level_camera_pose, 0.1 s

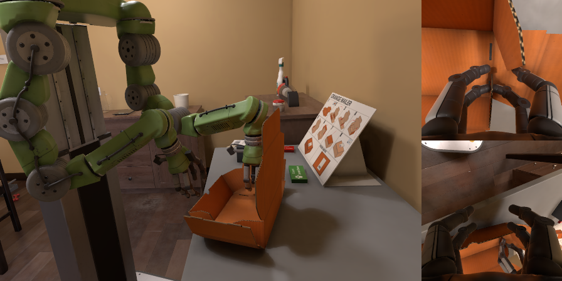R -77 392 816, 35 90 25, 28 -35 89, 60, tips 18 -38 146, 18 38 146, -18 38 147, -18 -38 147. L 120 416 822, 1 100 0, 37 0 93, 36, tips 18 43 146, 18 -10 146, -18 -7 140, -18 7 139. Base. Camera 1255, -2 29 96, 100 7 0
R481598454535590525528465589060t500500500i500500500m500500500r500500500 L530604456501600500537500593036t500500500i500500500m500500500r500500500 B500500500

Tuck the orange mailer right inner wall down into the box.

R483606453535590526527464589060i500501501 L530605456500600500537500593036m500513494r500487494
